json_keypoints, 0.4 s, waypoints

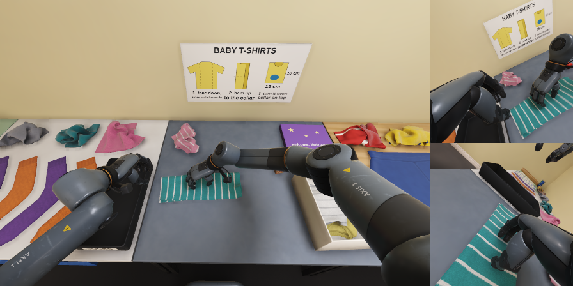R 519 61 22, 1 0 -100, -7 100 -1, 45, tips 16 16 124, 26 78 124, 6 78 124, -15 78 121. L 452 227 212, 16 -27 -95, -99 0 -17, 25, tips 17 -26 124, 25 -67 125, 6 -67 125, -14 -67 121. Base. Head 0 49. Camera 128 0 739, 66 0 -75, 0 -100 0
{"right": {"points": [517.9, 61.4, 142.0, 521.4, 28.4, 22.2, 517.1, 93.2, 21.8], "thumb": [16.3, 16.2, 123.5], "index": [26.4, 77.7, 124.4], "middle": [5.6, 77.5, 124.5], "ring": [-15.4, 77.9, 121.2]}, "left": {"points": [432.1, 259.3, 325.6, 429.6, 227.3, 207.8, 473.5, 227.4, 215.3], "thumb": [16.9, -26.1, 123.5], "index": [25.4, -67.2, 124.8], "middle": [5.6, -67.2, 124.6], "ring": [-14.4, -67.5, 121.1]}, "base": [0.0, 0.0, 0.000], "head": [0.002, 0.850]}

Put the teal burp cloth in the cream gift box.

{"right": {"points": [517.2, 61.6, 135.4, 520.7, 28.5, 15.6, 516.3, 93.7, 15.2], "thumb": [16.5, 16.8, 123.5], "index": [26.2, 77.9, 124.4], "middle": [5.6, 77.6, 124.4], "ring": [-15.3, 78.1, 121.2]}, "left": {"points": [432.1, 259.3, 325.5, 429.7, 227.3, 207.8, 473.4, 227.4, 215.2], "thumb": [16.8, -26.3, 123.5], "index": [25.1, -67.2, 125.1], "middle": [5.6, -67.1, 124.6], "ring": [-14.0, -67.8, 121.2]}, "base": [-0.1, 0.0, 0.000], "head": [0.000, 0.850]}
